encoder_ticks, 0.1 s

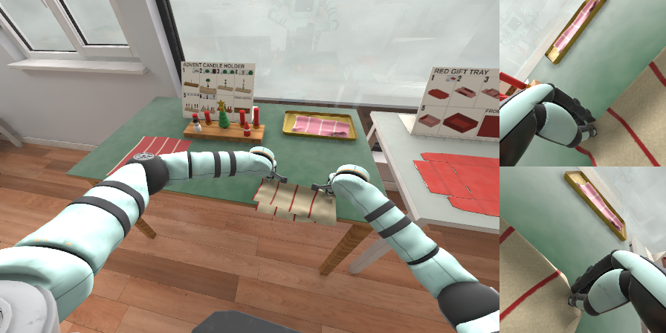R joints 48 26 -37 84 43 -90 77, 601 -130 33, 0 0 -100, 100 -8 0, 0, tips 12 29 104, 18 42 105, 4 43 105. L joints 74 35 -77 77 58 -65 85, 620 86 33, 0 0 -100, -100 9 0, 0, tips 13 -32 104, 20 -42 105, 4 -43 104. Torso joints 224. Base. Head 15 38. Camera 155 22 588, 66 21 -72, 26 -97 -4
2599,2345,1625,3008,2535,1023,2926,0,12,29,104,18,42,105,4,43,105,2887,2449,1173,2921,2704,1305,3021,0,13,-32,104,20,-42,105,4,-43,104,224,0,0,2048,2219,2480

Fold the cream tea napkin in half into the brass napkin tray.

2599,2346,1625,3008,2535,1023,2926,13,13,27,105,18,53,105,3,53,105,2886,2449,1173,2921,2703,1306,3020,13,13,-26,105,18,-53,106,3,-53,105,224,0,0,2048,2221,2480
